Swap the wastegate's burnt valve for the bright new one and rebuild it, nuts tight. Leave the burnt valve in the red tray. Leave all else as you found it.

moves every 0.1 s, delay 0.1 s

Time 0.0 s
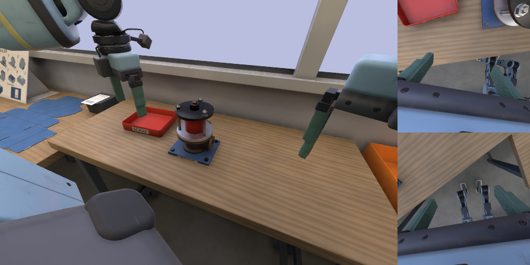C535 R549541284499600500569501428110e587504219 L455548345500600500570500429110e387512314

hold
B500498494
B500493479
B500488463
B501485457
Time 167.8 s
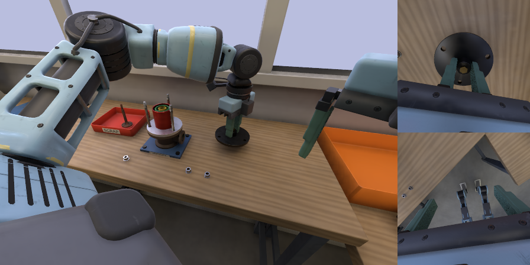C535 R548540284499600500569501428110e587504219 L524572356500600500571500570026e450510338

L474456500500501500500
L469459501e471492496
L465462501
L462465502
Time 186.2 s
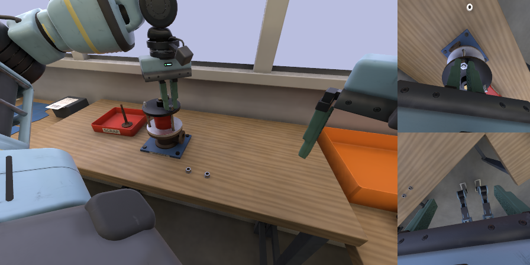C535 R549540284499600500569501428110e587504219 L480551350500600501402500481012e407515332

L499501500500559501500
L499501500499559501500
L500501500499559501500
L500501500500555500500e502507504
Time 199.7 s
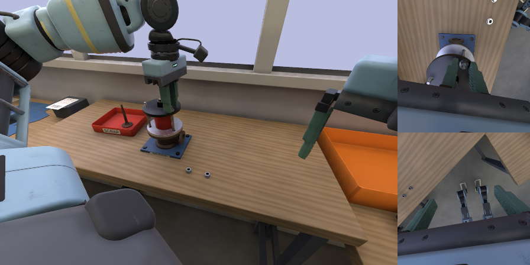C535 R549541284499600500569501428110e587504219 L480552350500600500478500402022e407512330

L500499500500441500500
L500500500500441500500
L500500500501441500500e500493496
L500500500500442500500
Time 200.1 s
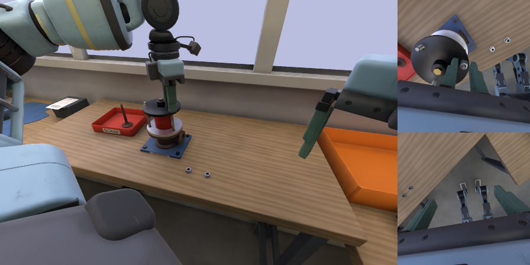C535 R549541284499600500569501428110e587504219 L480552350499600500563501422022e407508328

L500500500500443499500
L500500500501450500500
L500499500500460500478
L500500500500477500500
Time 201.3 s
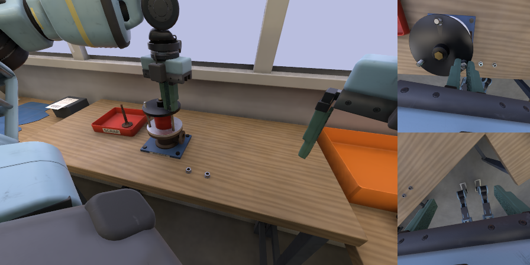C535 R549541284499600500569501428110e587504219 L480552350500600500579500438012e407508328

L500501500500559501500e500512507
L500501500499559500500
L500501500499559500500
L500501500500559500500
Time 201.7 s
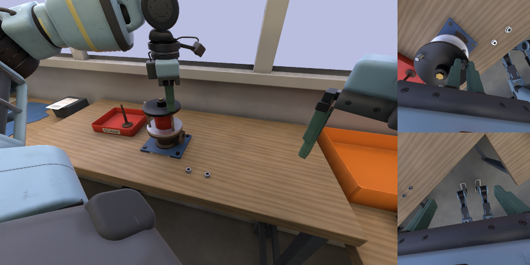C535 R549541284499600500569501428110e587504219 L480552350500600500500500400012e407512330

L500501500500559500500
L500501500500559500500
L500501500500558500500
L500501500500558501500
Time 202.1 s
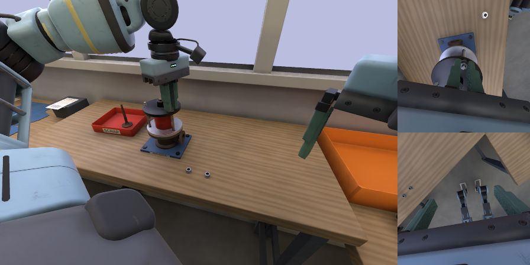C535 R549541284499600500569501428110e587504219 L480552350500600500422500437012e407514332

L500501501500559501500
L500501500499559500500
L500501500499557500500e501508504
L500501500500547500500
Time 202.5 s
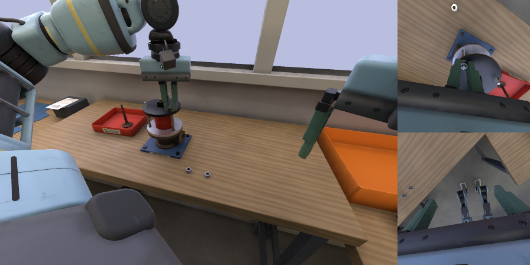C535 R549541284499600500569501428110e587504219 L480552350499600500402499521012e408516333

L500501500500534500510
L500501501500518500500
L500500501500506500500
hold
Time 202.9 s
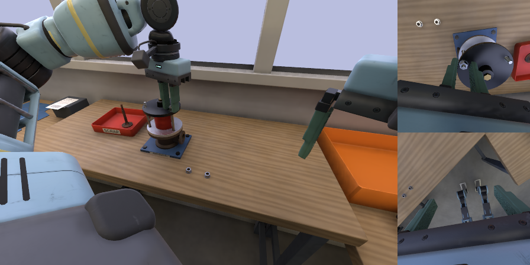C535 R549541284499600500569501428110e587504219 L480552350499600500420499560022e408517333

hold
hold
L501491499
L501482498500497500500
L505481489500481500500
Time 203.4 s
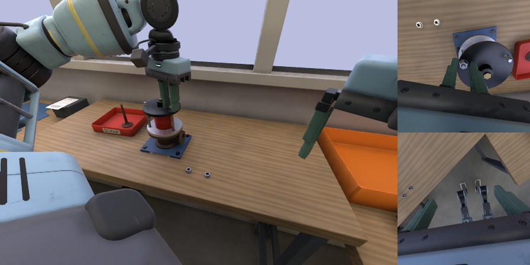C535 R549541284499600500569501428110e587504219 L480549350499600500420499560022e409515333

L511487479500464500500
L514505473500457500500
L516522470500455500500
L514533473500455500500e504499501
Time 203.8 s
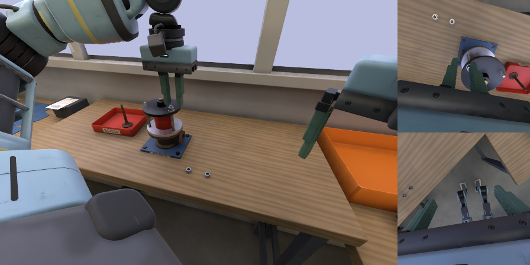C535 R549541284499600500569501428110e587504219 L485548341499600500401499511022e411510331

L512537476500455499500e504502503
L510541480500455499500e505502503
L509543484500455500500e507501504
L507543488500455500500
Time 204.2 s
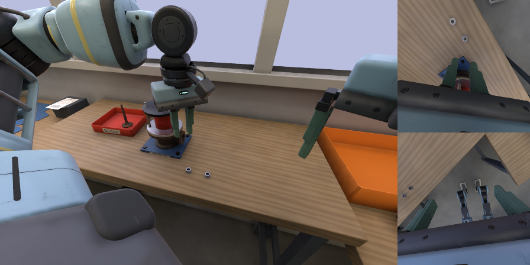C535 R549541284499600500569501428110e587504219 L490565330499600500416500445022e414510333

L505541492500455499500
L502536495500456499500
L501528498500459499500
L500515499500474500500
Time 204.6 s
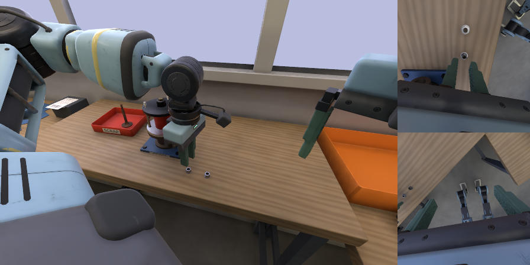C535 R549540284499600500569501428110e587504219 L492582327500600500468500405022e417510334

L500504500500491500500
hold
hold
L500504500500500500500
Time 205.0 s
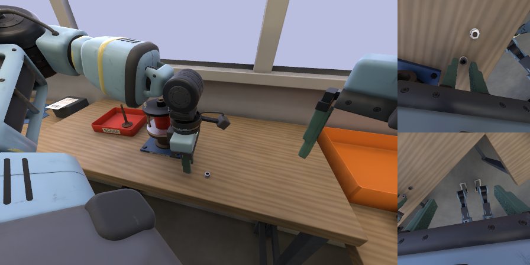C535 R549540284499600500569501428110e587504219 L492584327500600500483500401022e418510334

L500509500500499500500
L500511501
L500509501
L500505500
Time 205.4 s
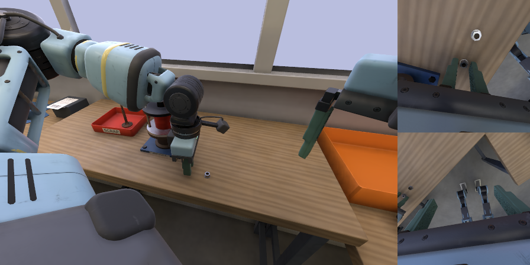C535 R549540284499600500569501428110e587504219 L492588327500600500484500401022e419511335

hold
hold
L500500500500500500478
hold
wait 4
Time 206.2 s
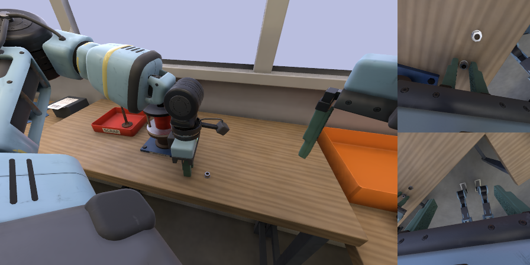C535 R549540284499600500569501428110e587504219 L492589327500600500484500401016e419511335

hold
hold
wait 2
L500496500
L500490500500496500500
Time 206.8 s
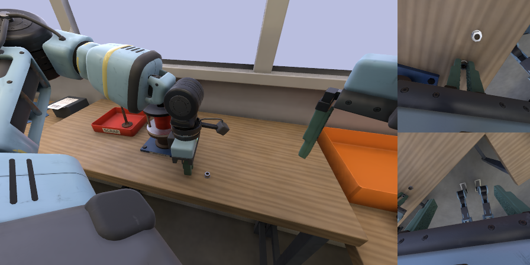C535 R549540284499600500569501428110e587504219 L492589327500600500484500401012e419511335

L499479500500476500500
L498468501500455500500
L496461504500446500500e490486488
L493459506500445500500
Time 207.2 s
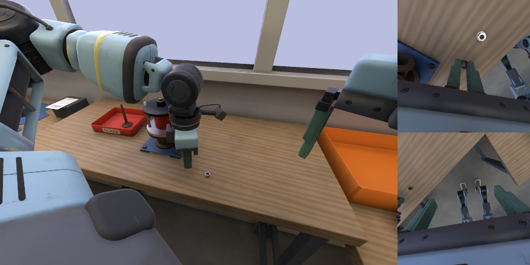C535 R549540284499600500569501428110e587504219 L491578328500600500530500405012e415506331

L489459509500444500500
L486460512500444500500
L483463515500444500500
L480465517500444500500
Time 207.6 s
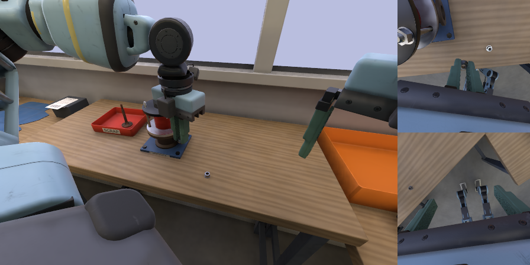C535 R549540284499600500569501428110e587504219 L486560332500600500592500460012e408500324

L477469520500444500500
L475473522500444500500
L473477524500444500500
L471482526500445501500
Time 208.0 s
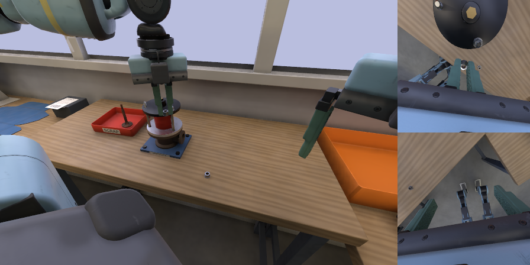C535 R549540284499600500569501428110e587504219 L475546342501600500590500544012e402497316

L470489527500445501500
L471497526500444500500
L478507520501444500500
L487513512501448501500
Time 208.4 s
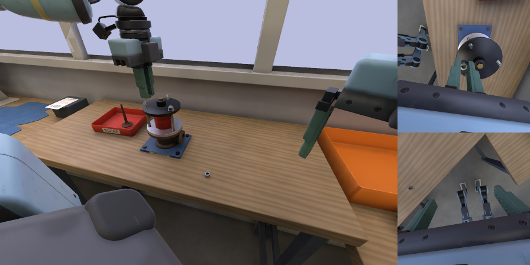C535 R549540284499600500569501428110e587504219 L463543353501600499525501597012e398494310

L494510505500468501500e501495496
hold
L500501501500499500500
hold
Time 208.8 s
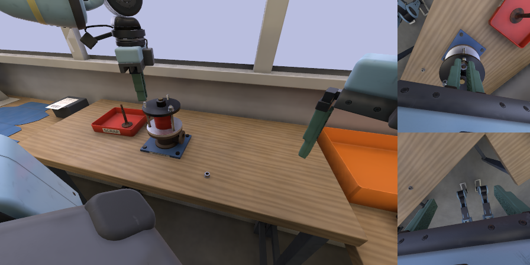C535 R549541284499600500569501428110e587504219 L460547355500600499487500599012e399493309

hold
L501501500
L501504501
L500507501
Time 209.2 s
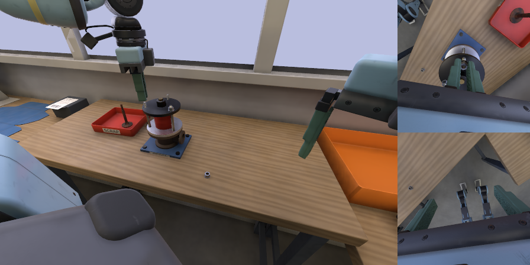C535 R549541284499600500569501428110e587504219 L461547355500600500487500599012e399493310

L500508501
L500507500
L500507500
hold
